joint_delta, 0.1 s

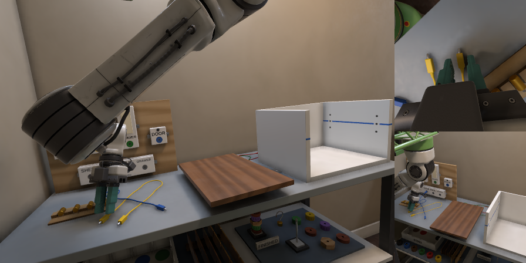R joints -96 54 97 94 -39 -107 -145, 582 314 32, -35 24 -91, 56 83 0, 26. Torso joints 556. Base. Camera -5 231 305, 92 -36 -14, -37 -92 -10

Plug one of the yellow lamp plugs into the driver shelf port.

R499492507488510513506500
